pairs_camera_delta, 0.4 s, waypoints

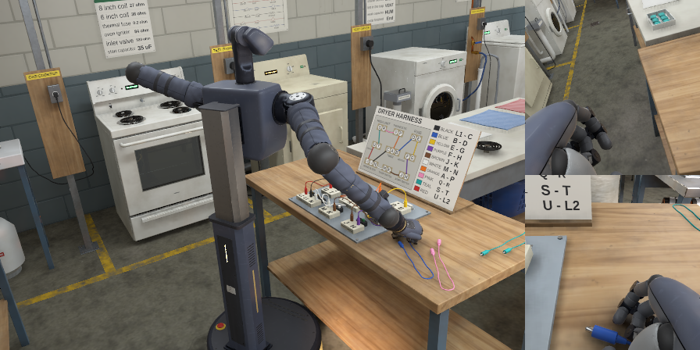R 514 223 1646, 3 58 81, 99 -11 4, 13, tips 17 27 106, 17 67 108, 6 43 74, -10 40 66, -21 39 59. L -222 -268 2260, 31 94 12, -73 32 -61, 14, tips 17 -27 106, 17 -67 108, 6 -44 74, -10 -40 66, -22 -39 60. Base. Camera 865, -8 -92 -38

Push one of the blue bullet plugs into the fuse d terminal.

R: position x=+0 y=+2 z=+2 rotation rx=-0.3 ry=+0.1 rz=+0.0 grip=-4 thumb thumb_x=+0 thumb_y=+4 thumb_z=+1 index index_x=+0 index_y=-5 index_z=+0 middle middle_x=+0 middle_y=+0 middle_z=+0 ring ring_x=+0 ring_y=+0 ring_z=+0 little little_x=+0 little_y=+0 little_z=+0 | L: position x=+1 y=+0 z=+0 grip=+1 thumb thumb_x=+0 thumb_y=+0 thumb_z=+0 index index_x=+0 index_y=+0 index_z=+0 middle middle_x=+0 middle_y=+0 middle_z=+0 ring ring_x=+0 ring_y=+0 ring_z=+0 little little_x=+1 little_y=+0 little_z=+0 | base forward=+0 left=+0 turn_left=+0.0
